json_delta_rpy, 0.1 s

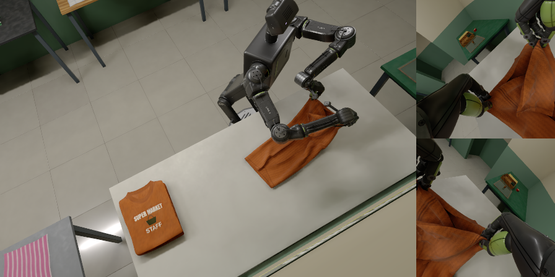R 521 -116 209, -1 -1 -100, 28 96 -2, 0, tips 16 39 124, 21 52 126, 4 56 125, -12 48 122, -28 49 109. L 337 -37 208, 0 -1 -100, -63 -78 0, 0, tips 16 -39 125, 21 -54 127, 4 -54 125, -13 -48 122, -28 -49 110. Base. Camera 423 -1014 1479, -33 32 -89, 83 54 -12

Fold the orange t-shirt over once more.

{"right": {"position": {"x": -2.7, "y": -6.6, "z": 5.0}}, "left": {"position": {"x": -2.7, "y": -6.7, "z": 5.0}, "rotation": {"roll": 0.1, "pitch": 0.0, "yaw": 0.2}}}
